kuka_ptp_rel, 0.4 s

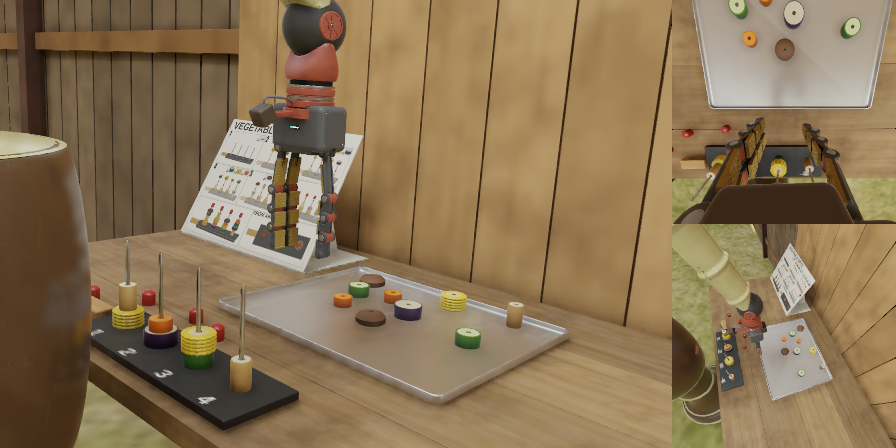R joints 12 11 45 99 0 25 -14, 485 -94 159, -1 0 -100, 3 -100 0, 60. Torso joints 377. Base. Camera -137 -728 372, 72 66 -21, 69 -73 5

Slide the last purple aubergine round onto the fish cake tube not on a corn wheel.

PTP_REL {A1 -0.72, A2 12.17, A3 -3.96, A4 -13.60, A5 0.02, A6 5.64, A7 -0.82}
